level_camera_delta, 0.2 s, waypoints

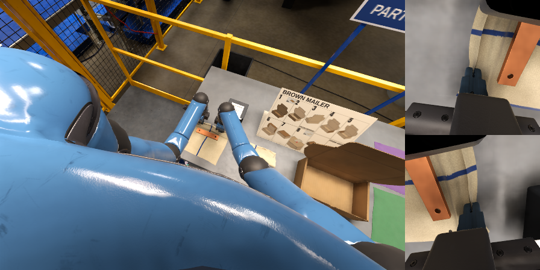R 112 855 403, 0 100 1, 41 -1 91, 2. L -8 855 461, 0 100 1, -41 1 -91, 2. Base. Camera 868, 0 92 40, 100 0 0

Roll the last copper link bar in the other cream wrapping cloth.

R500501498500499500503 L499501498499500500503 B500500500
